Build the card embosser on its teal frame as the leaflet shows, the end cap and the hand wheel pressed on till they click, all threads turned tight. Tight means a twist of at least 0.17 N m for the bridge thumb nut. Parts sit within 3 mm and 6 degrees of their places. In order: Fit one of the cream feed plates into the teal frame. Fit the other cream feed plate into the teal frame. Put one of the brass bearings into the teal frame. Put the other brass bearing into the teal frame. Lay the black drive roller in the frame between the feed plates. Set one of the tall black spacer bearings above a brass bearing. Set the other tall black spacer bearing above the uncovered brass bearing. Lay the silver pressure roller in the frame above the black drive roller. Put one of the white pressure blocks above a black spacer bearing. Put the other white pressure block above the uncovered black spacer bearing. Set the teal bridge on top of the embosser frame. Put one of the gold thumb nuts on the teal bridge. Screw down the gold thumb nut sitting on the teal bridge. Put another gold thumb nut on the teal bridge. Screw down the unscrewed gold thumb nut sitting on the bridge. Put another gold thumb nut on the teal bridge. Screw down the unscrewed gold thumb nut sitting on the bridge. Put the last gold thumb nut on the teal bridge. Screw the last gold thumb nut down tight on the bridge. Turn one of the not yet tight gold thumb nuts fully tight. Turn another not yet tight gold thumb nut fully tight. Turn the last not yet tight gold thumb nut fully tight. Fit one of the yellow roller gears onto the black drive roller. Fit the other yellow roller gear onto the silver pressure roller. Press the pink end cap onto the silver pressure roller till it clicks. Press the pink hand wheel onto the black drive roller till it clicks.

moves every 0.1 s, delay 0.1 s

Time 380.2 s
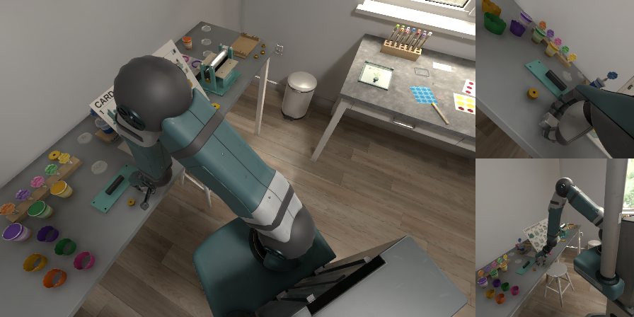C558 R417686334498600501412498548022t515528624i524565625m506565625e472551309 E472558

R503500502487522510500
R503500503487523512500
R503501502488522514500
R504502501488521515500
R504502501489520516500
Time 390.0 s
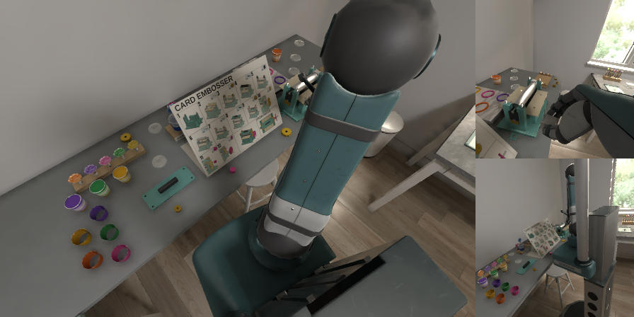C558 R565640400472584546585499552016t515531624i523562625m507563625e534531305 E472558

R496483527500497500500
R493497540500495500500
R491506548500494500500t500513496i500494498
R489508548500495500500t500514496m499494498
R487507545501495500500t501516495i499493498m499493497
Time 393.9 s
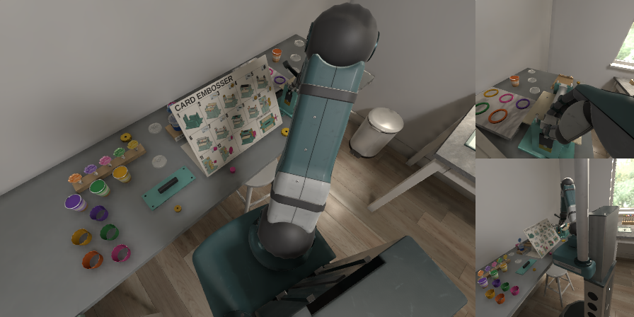C558 R557652435466583544578499562015t516531624i524562626m506562625e538547333 E472558

Rt500498500i500502500m500502500
Rt500496500i500504500m500504500
R500500500t500494500i500508500m499507500
Rt500494500i500506500m500506500
Rt500497500
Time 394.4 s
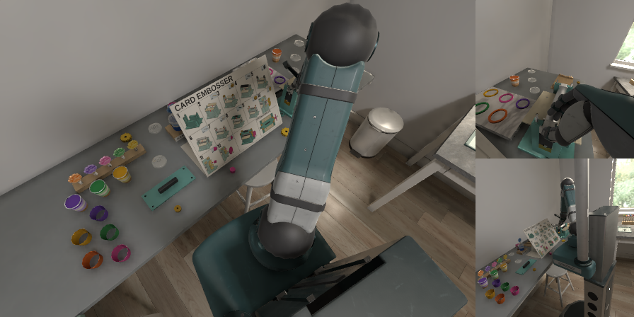C558 R557652435466583544578499562025t515527624i524567625m506567625e538547333 E472558

Rt500499500
hold
hold
R505492501500501500500
R510484502
R518483503500503500500
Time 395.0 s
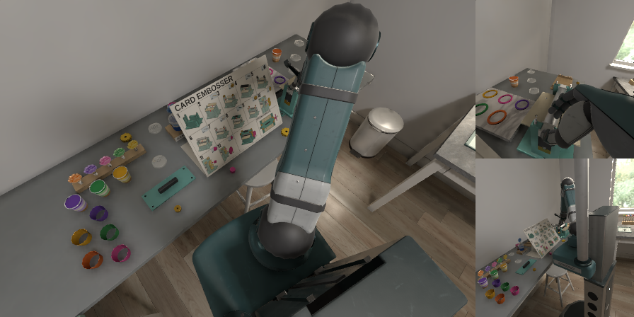C558 R559650435466583544579499562032t515523624i524570625m506570625e538546332 E472558

R525487504500504500500
R523492504500504500500
R515495503
R508497501
hold
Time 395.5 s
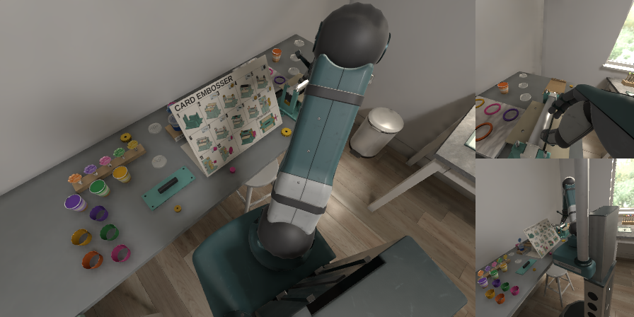C558 R568645437469583545582499557032t515523624i524570625m506571625e541546331 E472558

hold
hold
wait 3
R500486500t500503500i500499500m500499500
R500470500t501508498i500496499m500496499
R499455500t500503500i500498500m500498500
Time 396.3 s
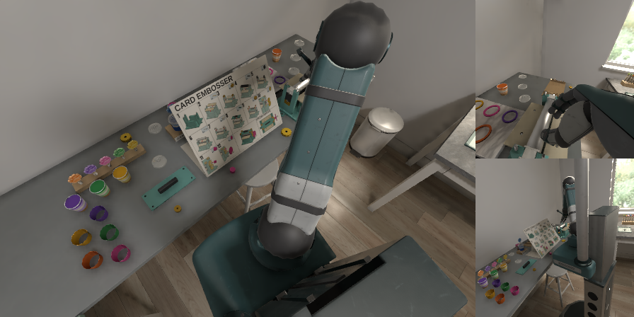C558 R568641437469584545582499557030t515525624i524570625m506570625e541545330 E472558

R498448500t500507498i499496499m500496499
R494445502500499500500t499500500i500499500m500499500
R486448503499496499500t500506499i500497499m500496499
R472458506498492498500t500496502i500501501m500501501
R459470509498489497500t500496501
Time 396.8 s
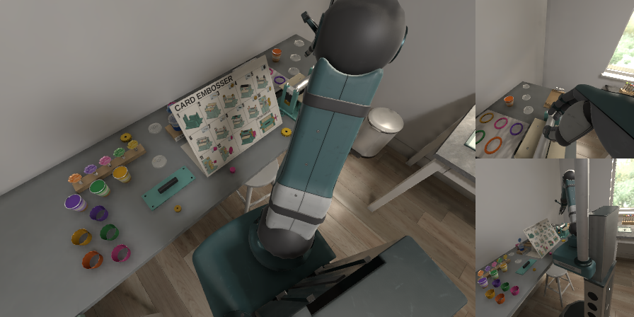C558 R564615437468584544580499560018t515532623i524565625m506565624e536537319 E472558

R449484510498487496500t500495501
R445494509497486496500
R443499506497486496500
R442500504498486496500
R441500502498485496500
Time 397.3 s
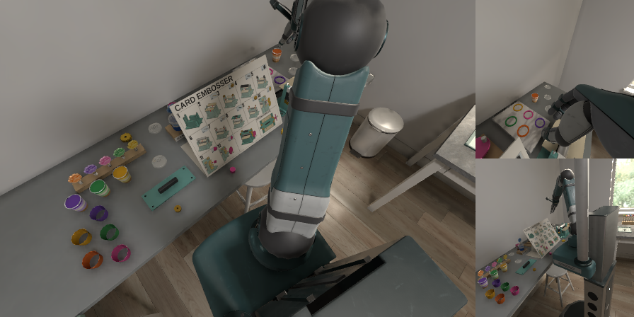C558 R535609441465589530561497579025t515527624i523567626m506567626e528536317 E472558

R441500500498485496500
R442500498498485496500
R442500496499485496500
R442500493499485496500
R442499491499485496500
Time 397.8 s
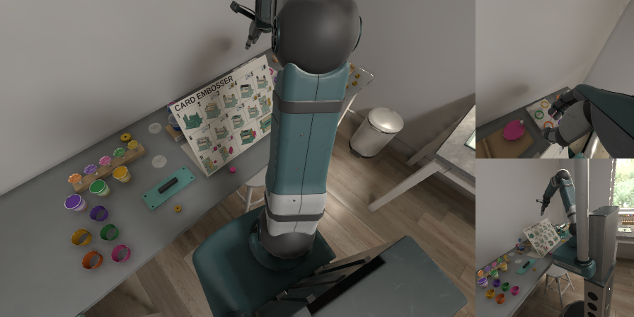C558 R508609440466592519539495592025t515527624i523567626m506567626e522536318 E472558

R443499489499485496500
R443500487499485496500
R443500485499485496500
R444500483499485496500
R445500480499485495500
